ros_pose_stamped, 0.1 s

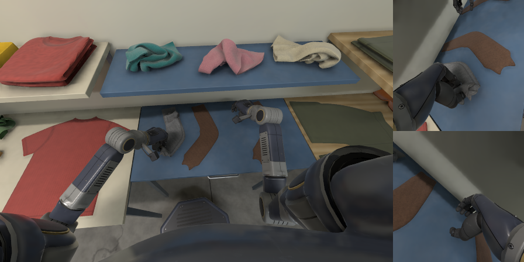R 519 -292 873, 20 2 -98, 98 7 20, 45, tips 15 17 125, 21 77 126, 4 77 125, -13 77 121, -28 79 109. L 415 89 858, -1 1 -100, -69 72 1, 1, tips 16 -28 123, 21 -45 124, 4 -43 123, -13 -47 121, -27 -85 110. Base. Head -10 58. Camera 101 -12 1463, 52 -9 -85, -17 -99 0
right_pose: {position: {x: 0.5194, y: -0.2919, z: 0.8725}, orientation: {x: 0.678, y: 0.728, z: 0.076, w: 0.070}}
right_gripper: {position: 0.0448}
right_thumb: {thumb_x: 0.0147, thumb_y: 0.0170, thumb_z: 0.1245}
right_index: {index_x: 0.0207, index_y: 0.0770, index_z: 0.1256}
right_middle: {middle_x: 0.0039, middle_y: 0.0766, middle_z: 0.1254}
right_ring: {ring_x: -0.0125, ring_y: 0.0771, ring_z: 0.1212}
right_little: {little_x: -0.0277, little_y: 0.0791, little_z: 0.1092}
left_pose: {position: {x: 0.4152, y: 0.0895, z: 0.8583}, orientation: {x: 0.374, y: -0.927, z: -0.007, w: 0.004}}
left_gripper: {position: 0.0010}
left_thumb: {thumb_x: 0.0155, thumb_y: -0.0280, thumb_z: 0.1233}
left_index: {index_x: 0.0205, index_y: -0.0449, index_z: 0.1238}
left_middle: {middle_x: 0.0037, middle_y: -0.0429, middle_z: 0.1234}
left_ring: {ring_x: -0.0126, ring_y: -0.0466, ring_z: 0.1214}
left_little: {little_x: -0.0274, little_y: -0.0847, little_z: 0.1097}
base: {forward: 0.0000, left: 0.0000, turn_left: 0.000}
head: {pan: -0.173, tilt: 1.014}

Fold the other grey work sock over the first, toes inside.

right_pose: {position: {x: 0.5194, y: -0.2918, z: 0.8729}, orientation: {x: 0.677, y: 0.728, z: 0.076, w: 0.069}}
right_thumb: {thumb_x: 0.0145, thumb_y: 0.0171, thumb_z: 0.1245}
right_index: {index_x: 0.0207, index_y: 0.0770, index_z: 0.1255}
right_middle: {middle_x: 0.0039, middle_y: 0.0770, middle_z: 0.1253}
right_ring: {ring_x: -0.0125, ring_y: 0.0772, ring_z: 0.1212}
right_little: {little_x: -0.0276, little_y: 0.0792, little_z: 0.1091}
left_pose: {position: {x: 0.4260, y: 0.0787, z: 0.8619}, orientation: {x: 0.373, y: -0.927, z: -0.031, w: 0.012}}
left_gripper: {position: 0.0000}
left_thumb: {thumb_x: 0.0194, thumb_y: -0.0631, thumb_z: 0.1081}
left_index: {index_x: 0.0185, index_y: -0.0264, index_z: 0.1136}
left_middle: {middle_x: 0.0051, middle_y: -0.0360, middle_z: 0.1188}
left_ring: {ring_x: -0.0127, ring_y: -0.0470, ring_z: 0.1211}
left_little: {little_x: -0.0274, little_y: -0.0848, little_z: 0.1097}
